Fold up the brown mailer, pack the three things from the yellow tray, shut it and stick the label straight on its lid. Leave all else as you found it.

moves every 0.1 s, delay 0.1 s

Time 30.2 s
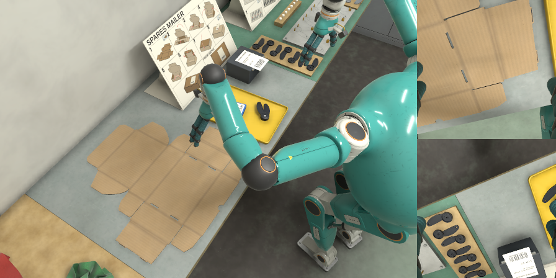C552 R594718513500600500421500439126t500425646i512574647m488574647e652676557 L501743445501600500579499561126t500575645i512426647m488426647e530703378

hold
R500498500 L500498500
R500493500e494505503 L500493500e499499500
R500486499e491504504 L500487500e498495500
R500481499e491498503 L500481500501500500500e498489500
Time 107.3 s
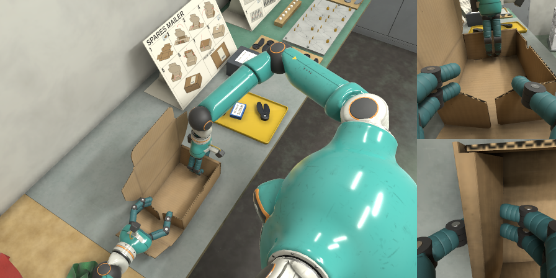C552 R491768428499600499450498413019t500484644i512520644m488520644e550689469 L460753378547516587586515451054t500536645i512465646m488464647e472728266

R502501504491500505500 Lm500502500
R502500504490500505500
R501500503490500505500
R500500502490500506500t500518491i500484495m500484495 Lt500505501
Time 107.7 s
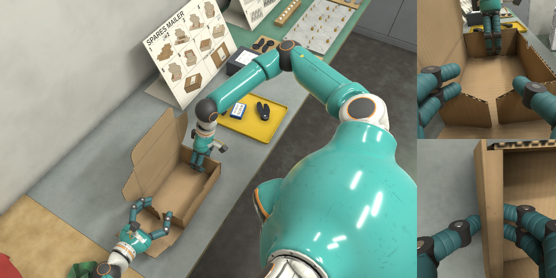C552 R492768429492598485450483415013t500488643i512518644m488518644e558690473 L460753378547516587586516451054t500537645i512465646m488465647e472728266

R500500501491500505500
R500501500495500503500
R499503498506500496500t500515494i500488496m500488496
R498505496516500490500i500487495m500487495
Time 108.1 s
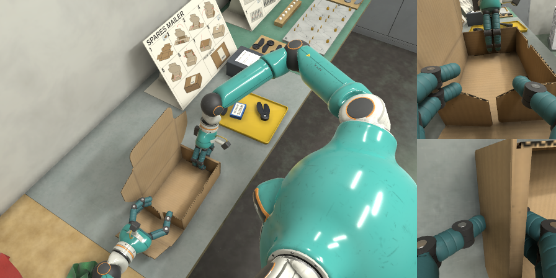C552 R492768429486596477451473417004t500492641i512513644m488513644e564692476 L460753378547516587586516451054t500537646i512465646m488466647e472728266

R497506496518500490500t500515493 Lt500504500
R498507497514500492500t500517492i500487495m500487495
R498510498509500494500
R499511498
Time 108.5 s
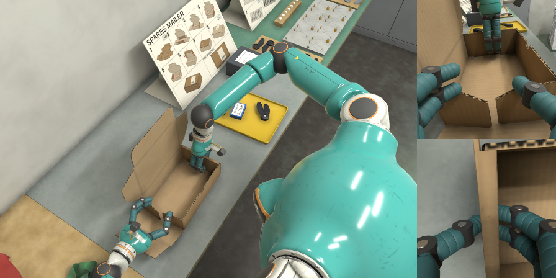C552 R492768429499600499449499414004t500491643i512511643m488512643e552690470 L460753378547516587586516451054t500536645i512465646m488465647e472728266

R499511499t500519490i500489496m500489496 Lm500501500
Lt500505501
hold
Lm500501500
L500505499499501501500t500498501i500504500m500505500
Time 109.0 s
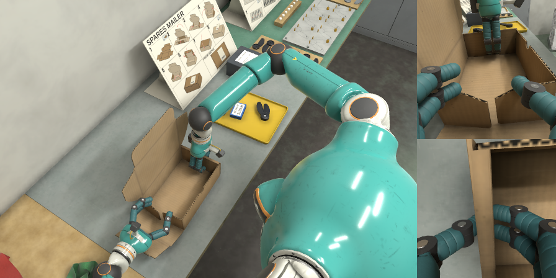C552 R492768429500600501449501414003t500491643i512511643m488511643e550690469 L460753378547516587586516451053t500535645i512465646m488465647e472728266

L498488495499503505500t500496500i500510500m500510500
L495471490499506510500t500495500m500505500
R499511499501500499500 L489468481501511519500t500494500i500505500m500505500
L485481473502515527500t500495500i500503500m500504500
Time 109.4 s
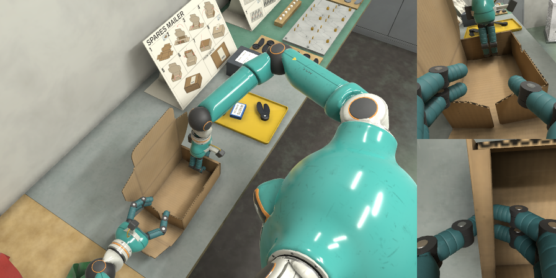C552 R492768429500600501449501414003t500491643i512511643m488511643e550690469 L459746375550522584580524446042t500531646i512473646m488471647e470723264

L484489469502517531500t500495499i500503500m500505499e489472492
Re498502498 L484492469502518531500t500486495i500512497m500512497e491472492
L485496470501518531500t500495498i500503499m500503499
L484500469501518531500t500503501i500497501m500498501
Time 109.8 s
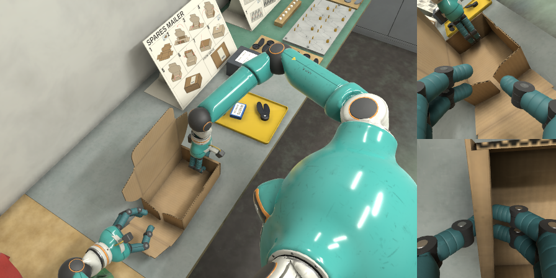C552 R492768429501600502449502414003t500491643i512511643m488511643e549689469 L453741361555544571545556431023t500520643i512480645m488480645e466711260

L485507469501518531500
L485511469502518531500t500504502
L485515468502518532500
L486518469503517530500
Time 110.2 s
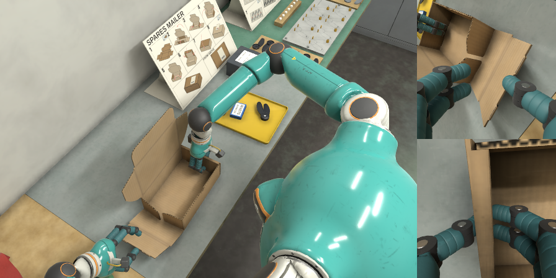C552 R492769429501600502449502414003t500491643i512511643m488511643e549689469 L447745347546567559496568427033t500526645i512475647m488476647e466704255

L490529475507513522500e514499482
L495539481512509511500e516515486
L499539489512504502500
L501531496510501497500
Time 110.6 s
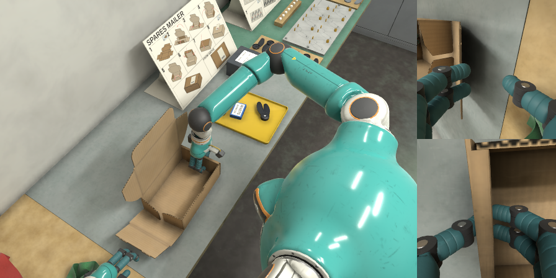C552 R492769429501600502449502414003t500491643i512511643m488511643e549689469 L444758337537570561466571439033t500526646i512475647m488476647e472704248

L500516500
L499506501502500499500
hold
hold
